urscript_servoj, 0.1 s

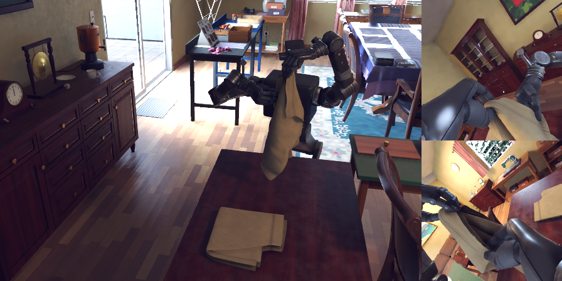R joints 102 15 -53 66 -65 58 -118, 567 101 435, -47 87 -15, 88 44 -20, 0, tips 15 36 125, 21 50 125, 5 50 126, -13 47 122, -28 49 109. L joints 128 24 -51 46 97 -85 -16, 599 151 543, 27 -33 -91, -58 69 -42, 0, tips 16 -46 121, 20 -60 125, 4 -58 124, -13 -54 122, -28 -56 109. Torso joints 186. Base. Camera 2190 648 1026, -79 -43 -44, -48 88 0
servoj([1.7745, 0.2551, -0.9321, 1.1440, -1.1417, 1.0123, -2.0655]) # right
rq_move(255) # right
set_thumb([0.015, 0.036, 0.125]) # right
set_index([0.021, 0.050, 0.125]) # right
set_middle([0.005, 0.050, 0.126]) # right
set_ring([-0.013, 0.047, 0.122]) # right
set_little([-0.028, 0.049, 0.109]) # right
servoj([2.2317, 0.4269, -0.8924, 0.7953, 1.6893, -1.4918, -0.2810]) # left
rq_move(255) # left
set_thumb([0.016, -0.046, 0.121]) # left
set_index([0.020, -0.060, 0.125]) # left
set_middle([0.004, -0.058, 0.124]) # left
set_ring([-0.013, -0.054, 0.122]) # left
set_little([-0.028, -0.056, 0.109]) # left
set_torso([0.186])
set_base([0.000, 0.000, 0.0000])

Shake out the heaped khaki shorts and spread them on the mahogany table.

set_thumb([0.020, 0.073, 0.107]) # right
set_index([0.019, 0.029, 0.115]) # right
set_middle([0.005, 0.038, 0.119]) # right
servoj([2.2334, 0.4259, -0.8924, 0.7925, 1.6897, -1.4930, -0.2818]) # left
set_thumb([0.019, -0.068, 0.109]) # left
set_index([0.020, -0.041, 0.117]) # left
set_middle([0.004, -0.052, 0.121]) # left
set_ring([-0.012, -0.055, 0.121]) # left
